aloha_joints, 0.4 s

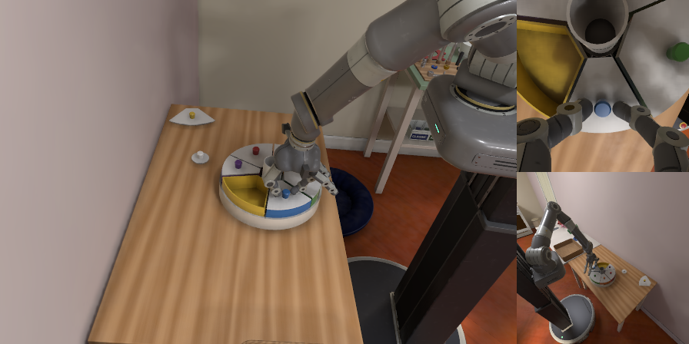R joints -57 61 -45 129 80 34 91, 453 51 105, 7 -13 -99, -93 -37 -2, 24, tips 0 -25 176, 30 123 159, 0 22 178, -30 123 158. Torso joints 917. Camera 493 829 812, 4 -76 -65, -99 -13 9
[-0.988, 1.059, -0.788, 2.244, 1.403, 0.598, 1.586, 0.16, 0.000, -0.025, 0.176, 0.030, 0.123, 0.159, 0.000, 0.022, 0.178, -0.030, 0.123, 0.158, 0.917]

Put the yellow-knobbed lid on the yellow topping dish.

[-0.990, 1.049, -0.794, 2.250, 1.392, 0.599, 1.590, 0.16, 0.000, -0.024, 0.176, 0.030, 0.125, 0.157, 0.000, 0.022, 0.178, -0.030, 0.124, 0.157, 0.917]
